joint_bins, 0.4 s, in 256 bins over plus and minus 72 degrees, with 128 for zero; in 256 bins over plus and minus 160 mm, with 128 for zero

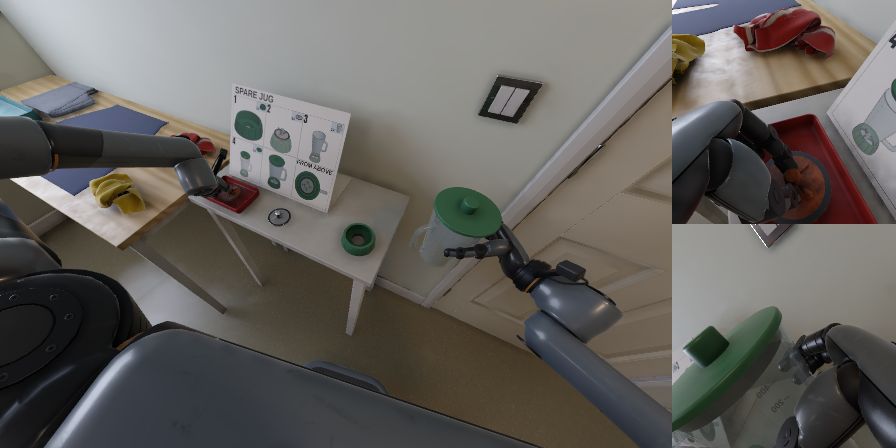R joints -18 70 -20 132 12 1 119, 469 -151 172, 17 95 -25, 99 -17 0, 89, tips 17 -13 121, 28 93 125, 6 91 125, -16 87 121. L joints 80 93 -113 93 -128 39 -43, 552 514 38, 46 -18 -87, -17 -98 11, 1, tips 16 -34 123, 25 -59 124, 6 -45 64, -14 -43 56. Torso joints 631. Base. Camera 122 20 577, 58 16 -80, 27 -96 0

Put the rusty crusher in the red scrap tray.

128 128 128 128 128 128 128 196 128 128 128 128 128 128 128 128 128 128 128 128 125 125 128 126 125 127 132 0 128 128 128 128 128 128 128 128 128 128 128 128 128 128 128 128
